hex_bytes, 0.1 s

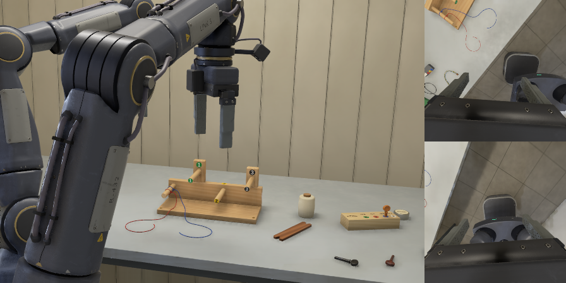R 4 182 873, 0 100 0, 38 0 -93, 110. L -175 188 1187, 0 100 0, 35 0 -94, 106. Camera 1347, 1 22 98, 100 -2 0

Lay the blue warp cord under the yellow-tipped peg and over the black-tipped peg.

8008008008008008000008A27DE8D87FF7FC891660
